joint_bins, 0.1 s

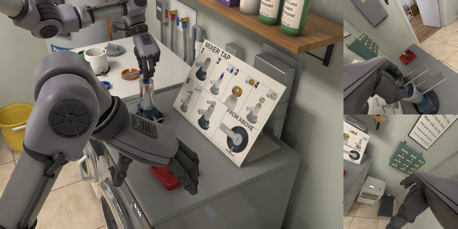R joints 19 18 130 -162 110 -168, 457 -199 403, 0 0 -100, 100 0 0, 96, tips 15 -12 123, 26 105 124, 5 106 125, -16 106 122, -40 102 103. L joints 30 39 57 70 -93 -89, 492 504 207, 0 0 -100, -34 94 0, 20, tips 15 -31 124, 22 -65 125, 5 -66 125, -12 -43 56, -28 -40 51. Torso joints 775. Base. Camera 430 -603 822, 12 80 -59, 99 -15 -1

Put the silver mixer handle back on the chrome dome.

128 128 128 128 128 128 255 128 128 128 128 128 128 128 128 128 128 128 128 128 128 128 128 127 127 127 129 127 13 128 128 128 128 128 128 128 128 128 128 128 128 128 128 128 128 128 128 128
